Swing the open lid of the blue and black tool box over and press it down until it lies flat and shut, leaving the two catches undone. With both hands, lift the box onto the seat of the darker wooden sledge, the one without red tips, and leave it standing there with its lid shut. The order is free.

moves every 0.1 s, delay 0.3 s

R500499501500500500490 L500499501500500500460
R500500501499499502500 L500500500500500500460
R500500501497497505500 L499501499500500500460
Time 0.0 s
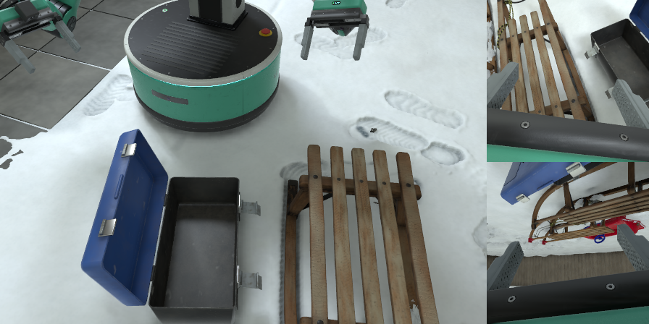C548 R397634443559564451556511582110e360660538 L549631440478557421416530545110e582664547

R500503501495495509500 L498505494500500500475
R502506502492493513500 L496510488501499500500
R504512503490491517500 L494519480502497501500
R507518504488489520500 L491528473505495502500
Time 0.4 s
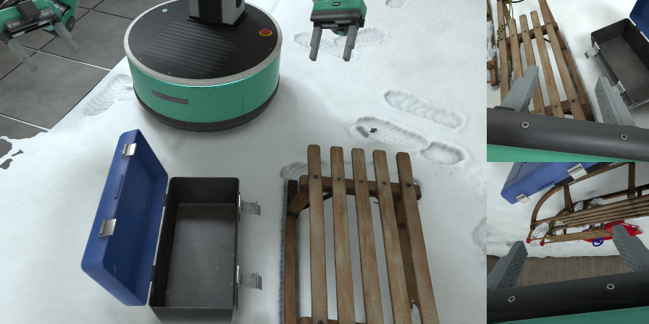C548 R398635443556567451551519584100e358659538 L548633439478557421416530546060e582664547

R509522504486488523500 L487536469507494503500
R511524504486487524500 L484539467507494503500
R511526505486487524500 L482543466507493502500
R512527505486487523500 L480544467508493502500
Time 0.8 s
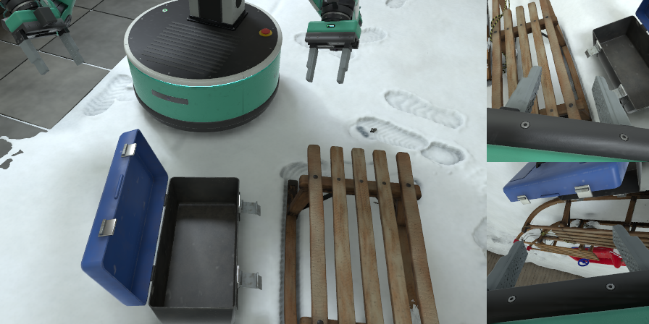C548 R400642444544572447529545584100e355660542 L545644428481562424413525542060e579666540

R513528505486487524500 L478544468508492503500e473513471
R513527504486488524500 L477544470508492503500e469514472
R513527504487488523500 L475545471509492503500e468513473
R514527505487487523500 L474544472509492503500e467511473
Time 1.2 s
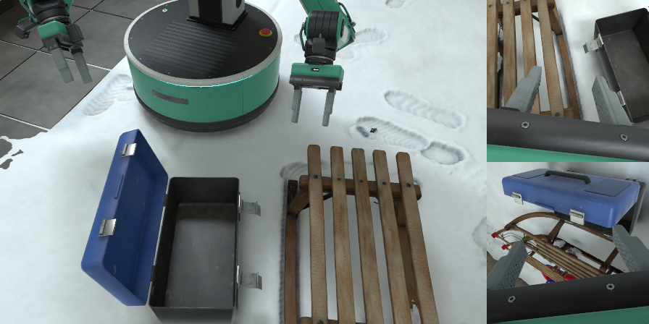C548 R406654446528573438492566575100e352662548 L536664413486570430408517535060e571671528

R514527505486487524500 L472545472509492503500
R515526506486487524500 L471544474508493503500e482499471
R515525506486487524500 L469544474508493504500e500488466
R514524506486487524500 L470543475509492504500e507481461
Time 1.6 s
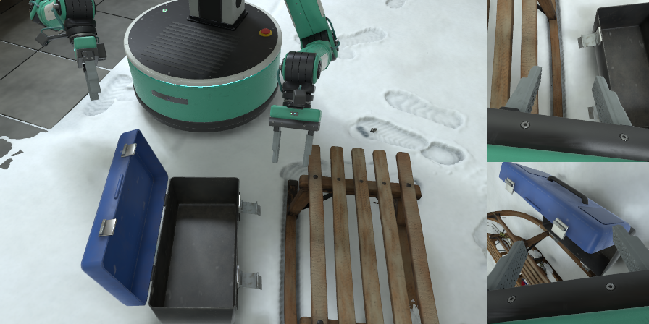C548 R412666448516568428455570556100e350664554 L525684401491578439404509526060e557675516

R514524507486487524500 L470544476509492504500e503479457
R514523508486487524500 L470544476509492503500e497478455
R513521508486487523500 L471542476509492503500e488479455
R512518507486487523500 L472540476509492504500e476482458
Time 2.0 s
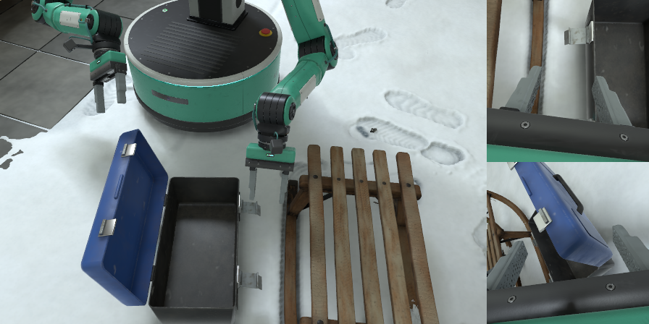C548 R418677450508556418423556530100e349665559 L511703390493585448401502516060e557669501

R511515506489490519500 L476537478508493503500e471486465
R509512504493493513500 L480533480505496502500e471489472
R506509500496496506500 L486526485502498502500e477491480
R504507496 L491519491e486492486
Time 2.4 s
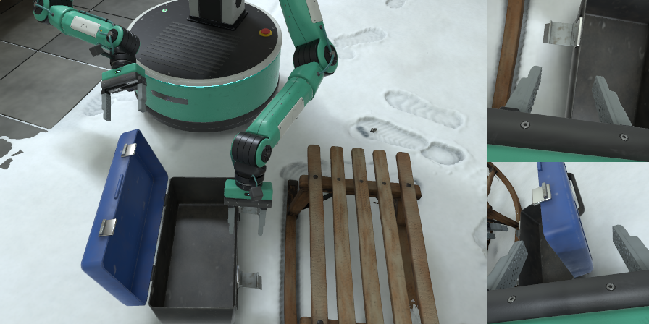C548 R423685453508542410405531506100e349667563 L500721380496591459400497504060e548661483

R502504496 L496511496e494494492
R500501498
hold
hold
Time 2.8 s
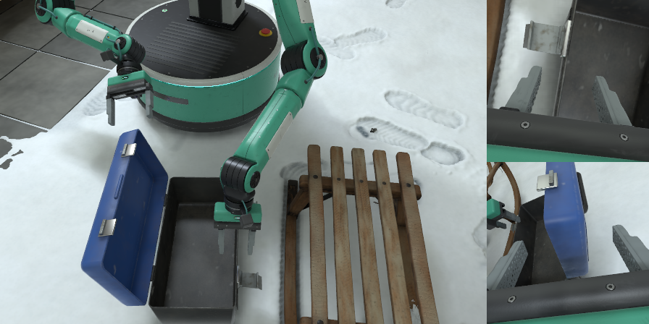C548 R426688452509539409403526502100e351667563 L496731375495592461400496502060e542658477

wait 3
R500498501 L500498500
L500497500
hold
hold
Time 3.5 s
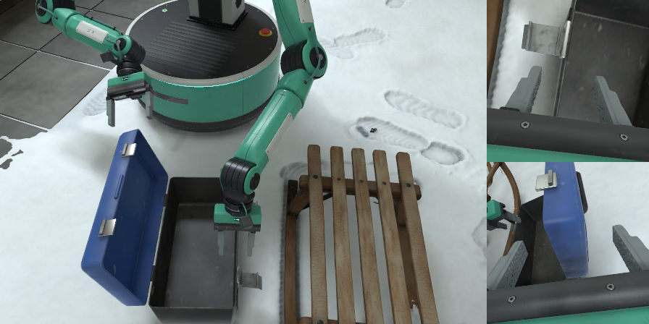C548 R426688452509540409404526502100e351667563 L496731375495592461400495502060e542658477

R500500499 L500500501
R501502494 L500504501
R502504488499500501500 L500511501
R503508480e509500485 L500519501499500500500
R504511473e512500481 L500524501
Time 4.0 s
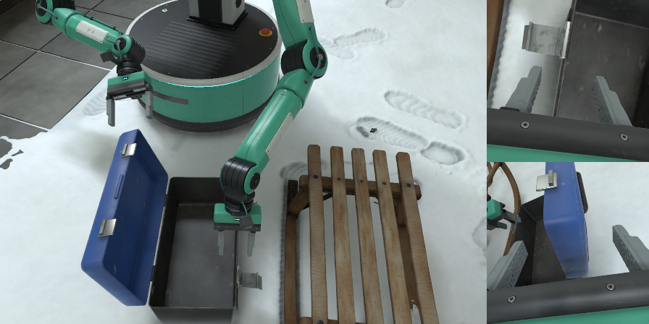C548 R426688452509540409403526502100e351667562 L496731375495592461400495502060e542658477

R503512469e514500479 L500528501
R503512470e515500480 L500526500499500500460
R502509476499500500500e512499484 L499521500499500500460
R501505484 L500514500500500500460
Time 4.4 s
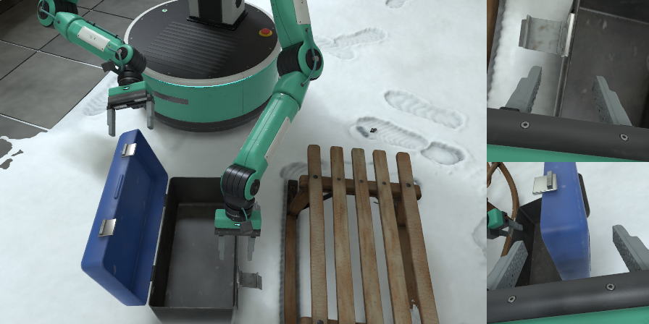C548 R427693442509539408403525502100e356668555 L496740376495592460400495502060e537660477

R501502493 L500506501500500500461
R500500498
hold
R500499501500500500460
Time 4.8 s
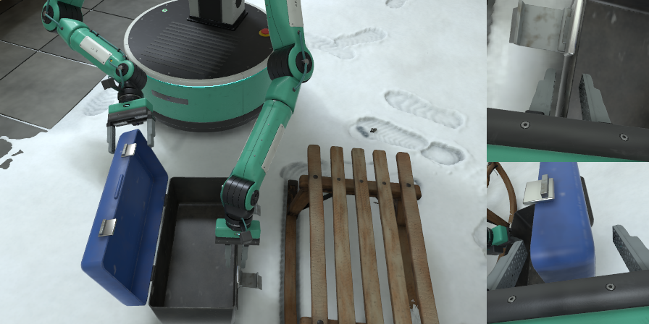C548 R428696433508538408403525502100e360667550 L496748376494591460400495502020e532660476

R500499501500500500460
R500499500500500500460
R500499500500500500460
R500499500500500500490
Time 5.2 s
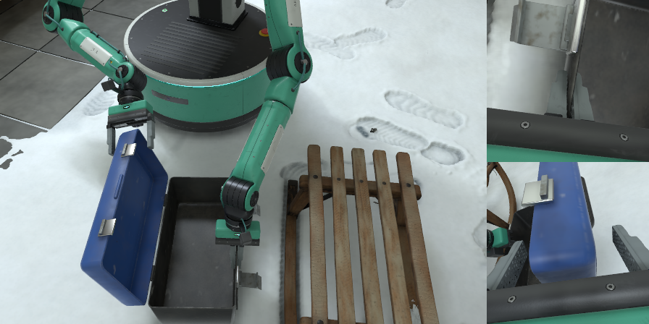C548 R428697433508538408403525502079e360667550 L496749376496591460400496503004e532660476

R500499501500500500490
R500499501500500500490
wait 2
R500493500 L500492500
R501485500 L501485500500499502500
R502474499 L502473499
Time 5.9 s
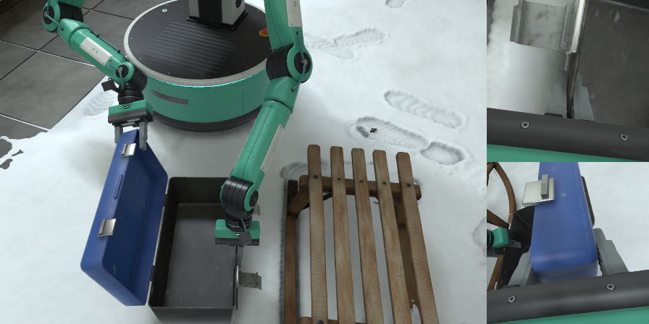C548 R428697433508539408403525502055e360667550 L496749376496591460400496503004e532660476

R503464500498499501500e492490490 L503462497
R506455501e492488487 L506454497497499503500
R509450500497498501500e494487484 L510448497
R513446500e498486481 L514443496497499503500
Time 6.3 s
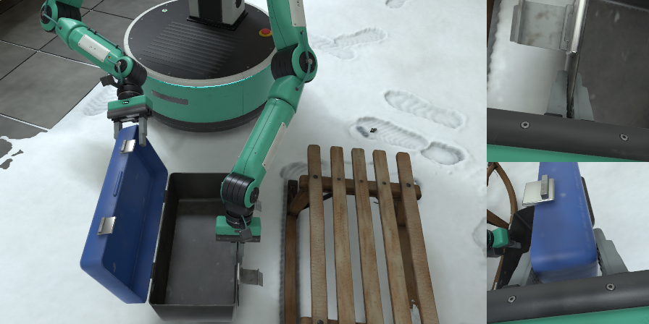C548 R429689432508540409403525503055e358665547 L497741376496592461400497502004e538660477

R516446500e501485479 L516443497
R520446501e507486476 L520444498
R523447501e510487475 L523444498
R527449502e515487473 L527446498
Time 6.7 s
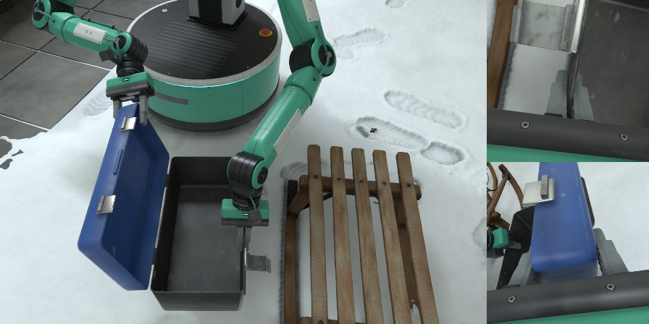C548 R434668432508539408403525502055e358660539 L503722376496592461400496501004e551656478

R530452502e519486473 L529448498
R533455502e524487473 L534452499497499502500
R536459500499497500500e526486473 L537455500
R537464498499495500500e526486475 L542460501498497502500
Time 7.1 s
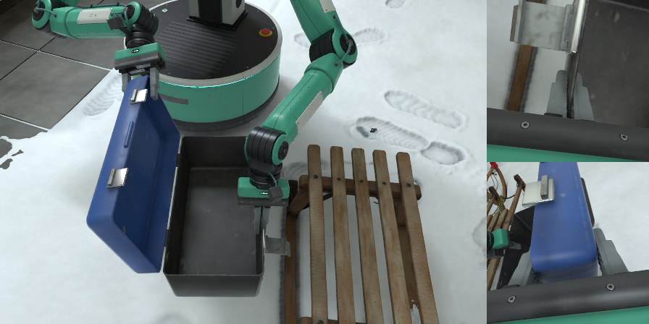C548 R445648432508539408403524502055e365654527 L514702376496592461400496501004e563649478

R538468496498494500500e526486478 L545464502497496502500
R539474496498493500500e525486480 L548470504497495502500
R541478495499493500500e526485481 L551475505498494502500
R542484493499492500500e526487484 L552481506498494501500
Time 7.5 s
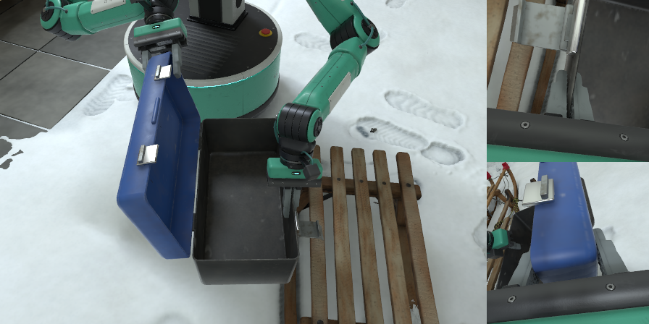C548 R461635430511538408403524498055e378649517 L531688377497592460400495497004e576641482

R542489493499492500500e526488487 L553485506498493501500
R542493493499492500500e525490489 L552489507498493501500
R543495492499491500500e526490490 L553489508498493501500
R543499491500491500500e526491492 L553493508498492501500
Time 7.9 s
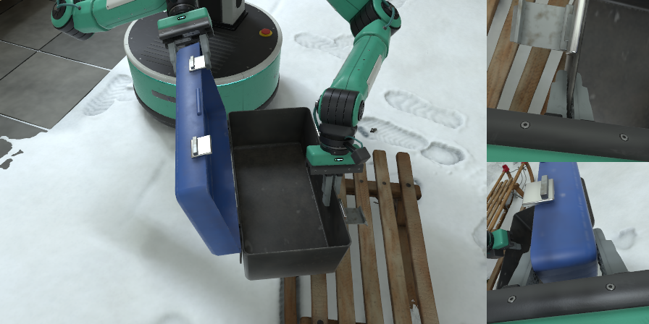C548 R478629426519538410403524490055e389643510 L553683380500592460401495488004e588633489

R542501491500491500500e526490493 L552496508498493502500
R541504491500491499500e524490494 L550500509498493502500
R538506491500491500500e522489494 L547501509498493502500
R532506492500491500500e516484491 L539501508498493502500
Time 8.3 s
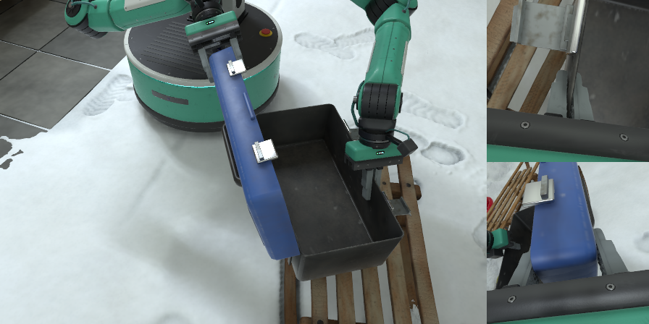C548 R496630422529538412405524479055e401639506 L576683384505592460403496477004e597626496

R526505492500492500500e508479489 L532501507498494502500
R517505494500493500500e503481490 L522501506498495502500
R509504495500494500500e499486493 L513500505498496502500
R503501498e498491496 L505497503
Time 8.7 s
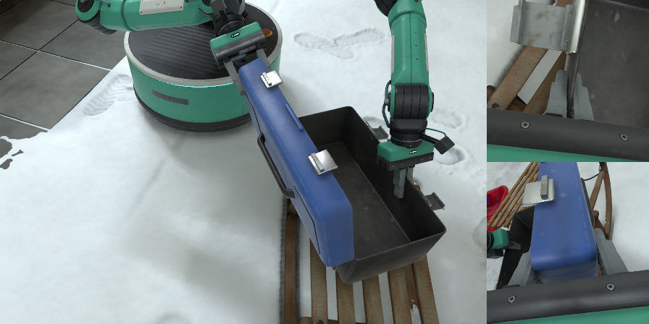C548 R510634417539538416408524469055e408633503 L594686388510591461406496467004e602621501

Re499495498 L501494500498499502500
hold
hold
R500502502 L499499499
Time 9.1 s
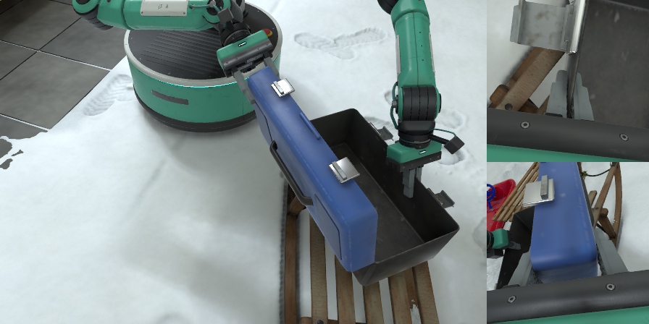C548 R513636415542538417409524465055e408630501 L598688389512591461407497463004e602621502

R500508502 L500504499
R500511502 L500507499498500502500
R499508502 L500504500
R499505503 L499501500
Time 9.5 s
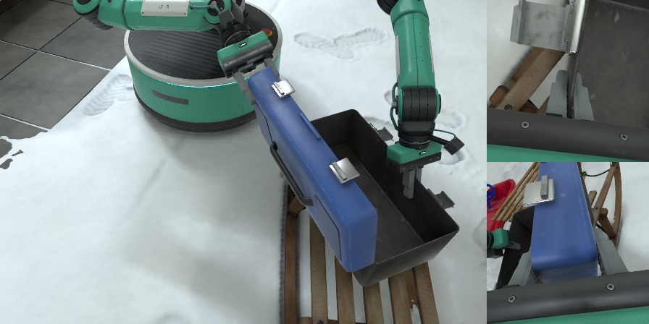C548 R513638415542538417409524465055e408631502 L598690389512591461407497463004e602622501

R499503502 L499500500
R500503502500498500500
hold
hold
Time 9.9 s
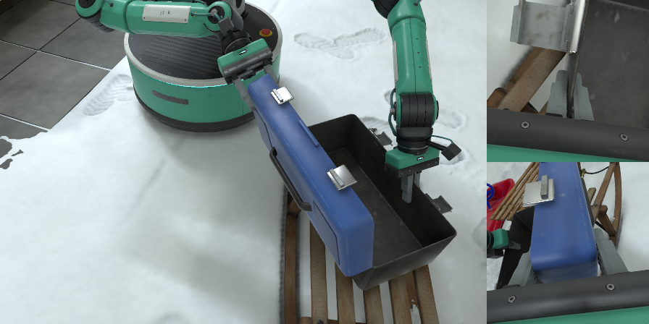C548 R513641415542538417409525466055e409633503 L598693389512591461407497464004e601624501

R501504502499498501535 L499501500498500502536
hold
L499499500
L500498501499499500500
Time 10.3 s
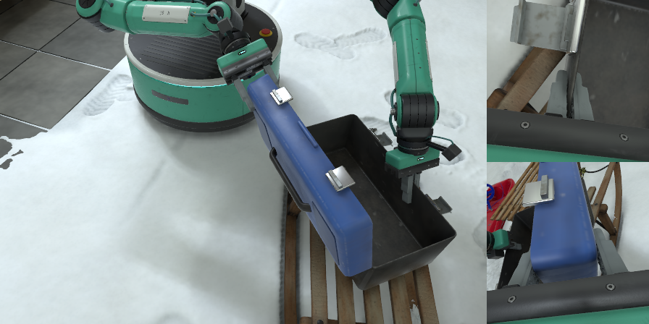C548 R513641415542538418410526466067e409634503 L598693389511591461407496464004e601625501

R499498502
R496496508 L500497501
R492492516e487501500 L499493501
R486488525e479503501 L499487501
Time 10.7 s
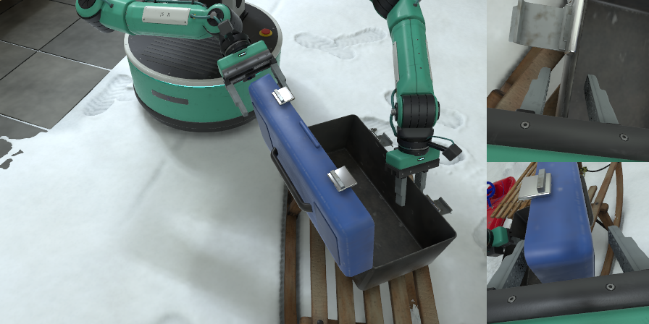C548 R513642415543538418410525464090e408634503 L598693388511591460407495463040e601625502

R480486533e474506503 L499483501
R472487541502501501500e468508505 L499479500
R463489545504502503500e463507507 L498475499
R453493543506503505500e461504508 L497474499
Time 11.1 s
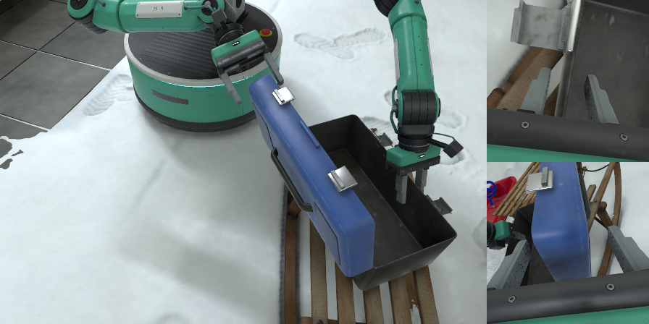C548 R508638425543538418410525464090e400636504 L598689388511591460407495463040e602622502

R446497538507504506500e459501509 L496475499
R442501533508505507500e458498509 L496477498
R439503529509505507500e457497511 L495478498
R438504526509505507500e456496514 L494478498
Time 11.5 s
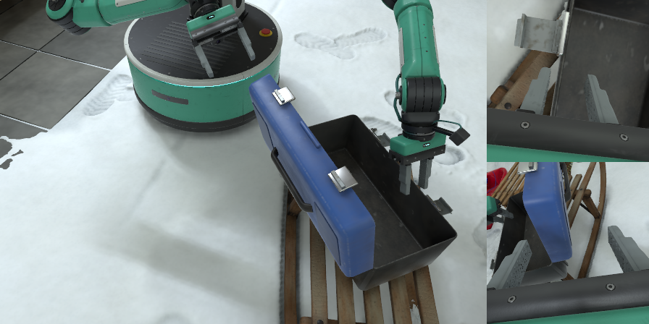C548 R489635443537546419407522470090e383638507 L597679388511591459407495463040e604617501

R437504524509505507500e455495517 L494479498
R435504523509505507500e454493519 L493480498
R435505522509505506500e454492522 L493480498
R436504522508505506500e455491525 L492478497
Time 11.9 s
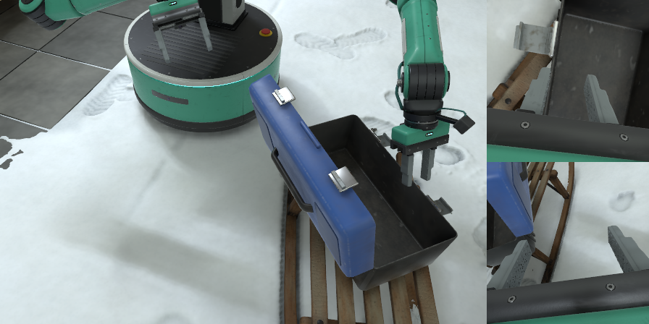C548 R463637454527559424404516478090e363636513 L595671386511591459407494463040e604614500

R435503522508505507500e455490529 L491477497
R435504523509505507500e456488532 L488476497
R436504524509506507500e458485533 L485473496
R437502525509506507500 L480468494
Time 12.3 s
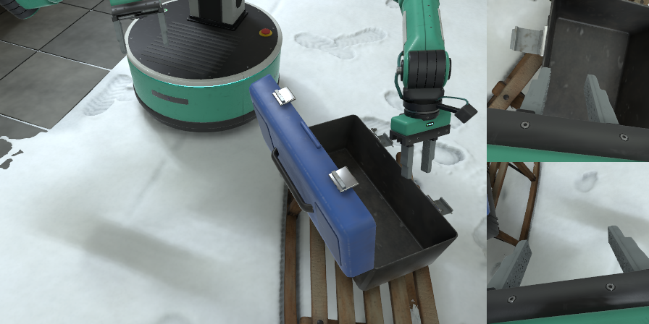C548 R436639464516570430401509486090e343633525 L591662385511591460407494463040e604612498

R440502526509505507500 L473461493
R453501522507504505500 L465456492501500499500
R468500517505503504500 L459455491502500498540
R483500510 L455458490503500495540
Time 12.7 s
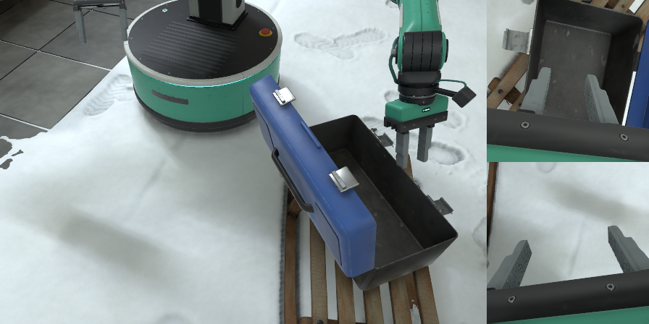C548 R410640475504579439400500494090e326627540 L582649382510591459407494463040e601612493

R492499504 L452461490505500493538
L448465490507500492500
L446469491508500491500e456485455
L443474491508500490500e460471459
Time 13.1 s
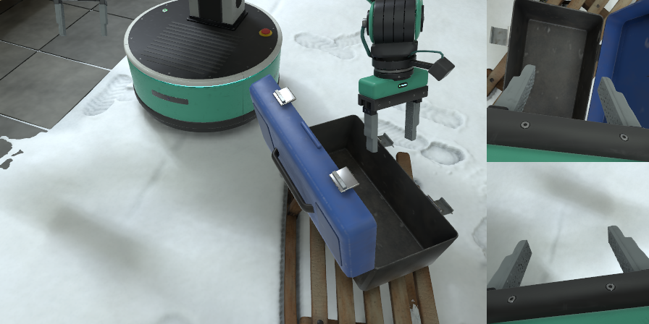C548 R401640479499582442400497497090e321624547 L563632378516592464407502463090e588615477

L444479492507500490500e462465464
L449488492505500492500e465469471
L456495493504500495500e470472478
R500500501 L469502494502500497500e479481486
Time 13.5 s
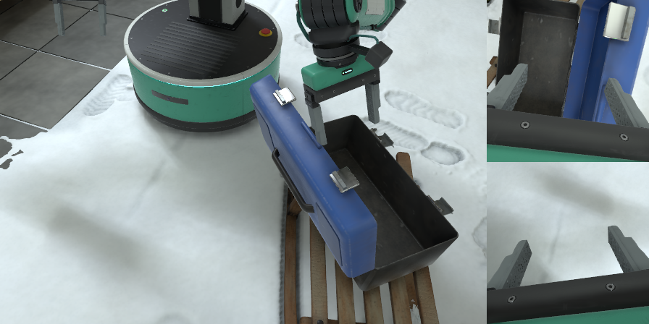C548 R401640479499582442400497497090e321624547 L540621374530592475409520465090e570605460

L480505496e487490492
L491504498e495496497
hold
hold
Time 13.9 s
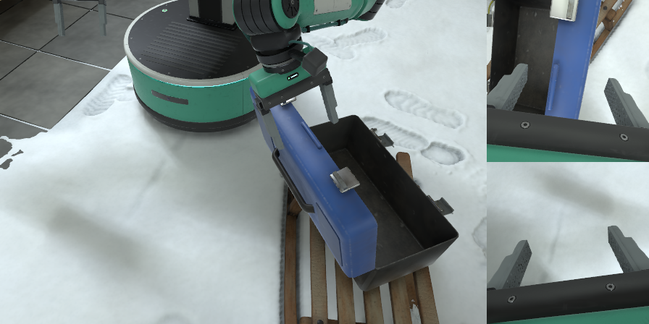C548 R401640479499582442400497497090e321624547 L526621371535591479410527465090e561597453

hold
L503505499500500501500
R500499501 L508513498
L514520496499500502500
L519523496498499504472
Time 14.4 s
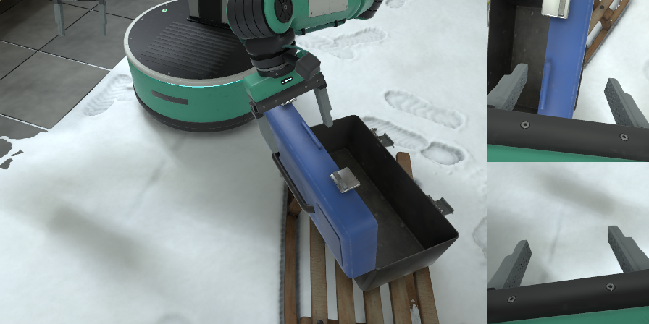C548 R401640479499582442400497497090e321624547 L525622370535591479410526465090e561596453

L524521498497499508500
L526517502496500511500
L530511507495500513500
L533508510494500516500
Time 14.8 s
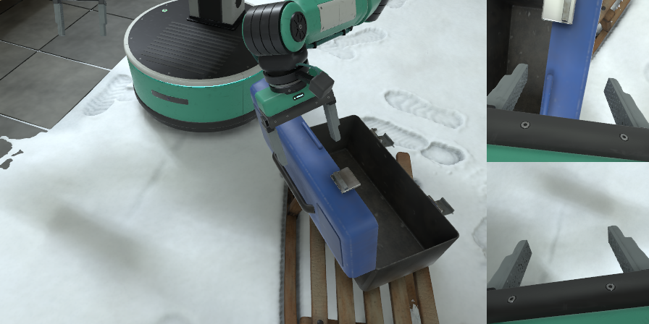C548 R401640479499582442400497497090e321624547 L531631369531593478409521464069e568600457

L540506514493500520500
L545504518492500523529
L548505520491500525500
L548509521491501526500
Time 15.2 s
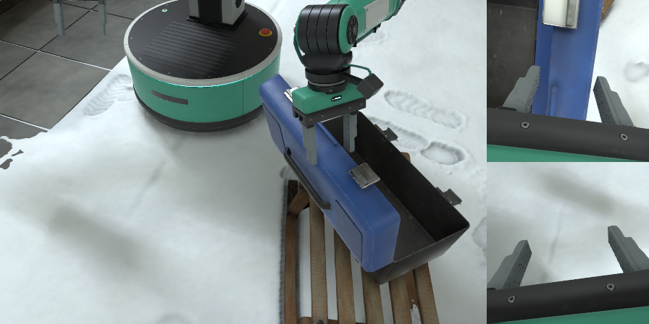C548 R401640479499582442400497497090e321624547 L543634371507594468407495464063e586601471

L547516521492501523500
R500500500 L545523519493500521500
L542534517494500518500
L541540516495499515500
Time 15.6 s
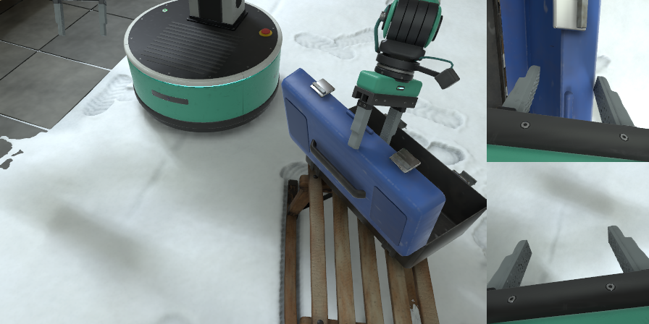C548 R401640480499582442400497497090e321624547 L562636378471584455417455468064e606591495

L538551516498499509500
L531564514502500503500
L522563512503501499500
L515546509
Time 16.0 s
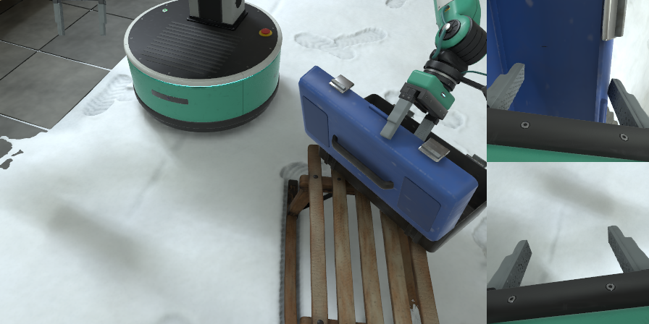C548 R400640480499582442400497497090e321624547 L579643384448564443436427476098e610583504

R499497502 L512522506
L514516507
R499499501 L497498498499500500500
hold
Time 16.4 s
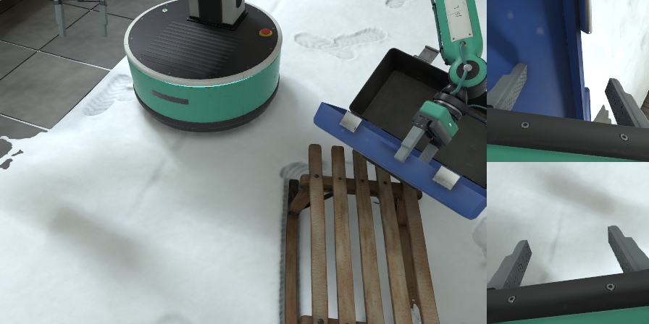C548 R401640479499582442400497496090e321624546 L588665388447564445438426474093e610587502

L497500498499501501500
hold
L497505500500501502503
hold
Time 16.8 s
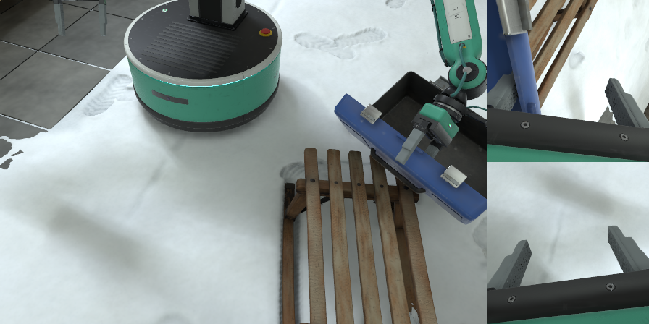C548 R401640479499582442400497497090e321624546 L589664389449565445437427473091e610586502

L495498500499500502497
L494493499
hold
hold
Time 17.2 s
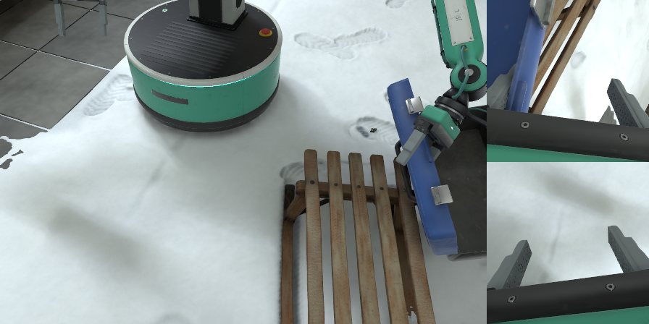C548 R401640479499582443400497497090e321624546 L590666389447565445437427474097e609588502

hold
hold
L497495502
hold
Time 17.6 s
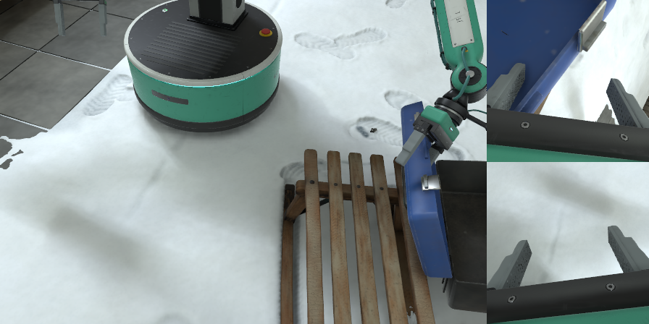C548 R401640479499582442400497497090e321624547 L589666388446564445437426475096e609588501

hold
hold
hold
hold
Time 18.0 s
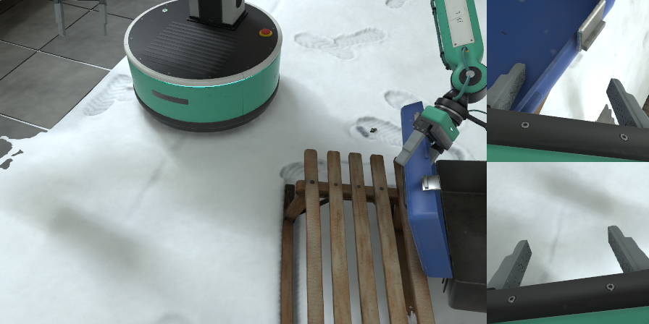C548 R401640479499582442400497497090e321624546 L589666388446564445437426476096e609588501

hold
hold
L496496503499500501492
L496495504498503502477
